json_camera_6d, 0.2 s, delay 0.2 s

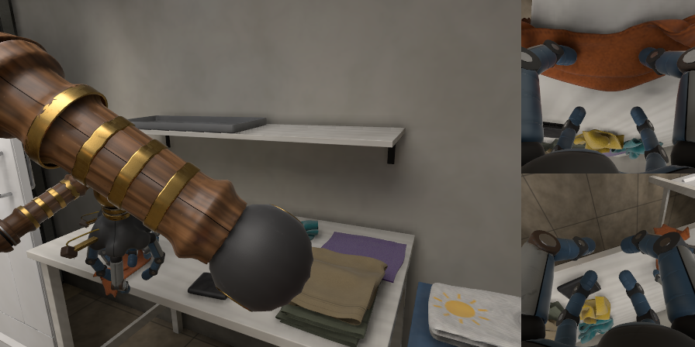R -305 231 806, -8 85 52, -10 -53 84, 56, tips 0 -38 179, 38 0 179, 0 38 179, -38 0 179. L -396 249 1114, 34 91 26, -70 6 71, 115, tips 0 67 179, 68 0 179, 0 -67 179, -68 0 179. Base. Camera 545, -3 -97 -25
{"right": {"position": [-0.305, 0.231, 0.806], "rotation": [-0.991, -0.019, -0.129, -0.100, -0.530, 0.842], "gripper": 0.056, "thumb": [0.000, -0.038, 0.179], "index": [0.038, 0.000, 0.179], "middle": [0.000, 0.038, 0.179], "ring": [-0.038, 0.000, 0.179]}, "left": {"position": [-0.396, 0.249, 1.114], "rotation": [-0.630, 0.420, -0.654, -0.700, 0.058, 0.712], "gripper": 0.115, "thumb": [0.000, 0.067, 0.179], "index": [0.068, 0.000, 0.179], "middle": [0.000, -0.067, 0.179], "ring": [-0.068, 0.000, 0.179]}, "base": [0.000, 0.000, 0.000]}

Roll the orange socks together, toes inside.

{"right": {"position": [-0.305, 0.231, 0.806], "rotation": [-0.991, -0.019, -0.130, -0.100, -0.530, 0.842], "gripper": 0.057, "thumb": [0.000, -0.038, 0.179], "index": [0.039, 0.000, 0.179], "middle": [0.000, 0.039, 0.179], "ring": [-0.039, 0.000, 0.179]}, "left": {"position": [-0.396, 0.249, 1.114], "rotation": [-0.631, 0.421, -0.652, -0.699, 0.058, 0.713], "gripper": 0.115, "thumb": [0.000, 0.068, 0.179], "index": [0.068, 0.000, 0.180], "middle": [0.000, -0.068, 0.179], "ring": [-0.068, 0.000, 0.179]}, "base": [0.000, 0.000, 0.000]}
